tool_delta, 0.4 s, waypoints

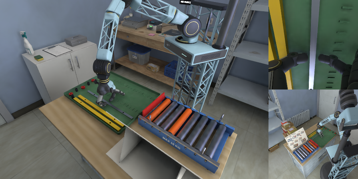R -183 701 787, 1 100 2, 64 -2 77, 25, tips 0 -25 158, 30 122 160, 0 23 160, -30 124 157. Base. Camera 715, 0 60 80, 100 0 0

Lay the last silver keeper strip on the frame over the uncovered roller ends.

R500500502500500500492t500505500i500504496m500496500r500499500 B500500500
